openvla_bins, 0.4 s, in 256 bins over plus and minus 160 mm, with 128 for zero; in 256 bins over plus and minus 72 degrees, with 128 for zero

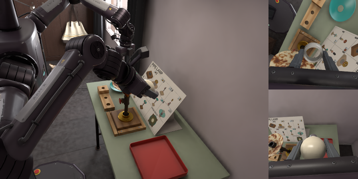R 50 0 660, 57 32 75, 49 60 -63, 56. L -57 -139 1102, -8 82 56, 67 -37 64, 51. Base. Camera 846, 7 -82 -57

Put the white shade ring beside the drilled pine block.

128 128 128 128 128 128 117 121 122 163 126 153 145 104 128 128 128
